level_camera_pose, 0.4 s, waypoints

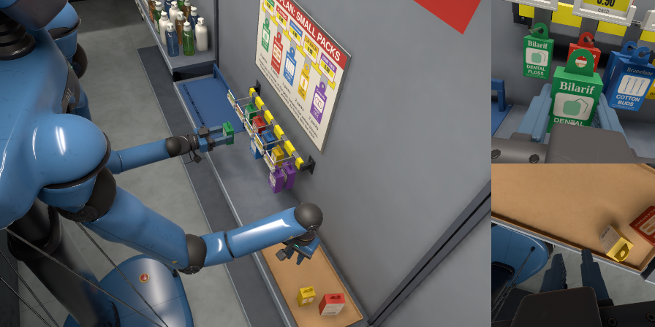R 196 1042 528, 0 100 0, 83 0 -56, 22. L -28 1047 1053, 93 0 37, 37 0 -93, 49. Base. Camera 1988, 3 76 65, 100 -4 0
R549760382500600500583500444022 L493762513593500537537500407049 B500500500

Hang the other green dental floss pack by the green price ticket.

R560762364500600500555500416022 L491758531592500539539500408044
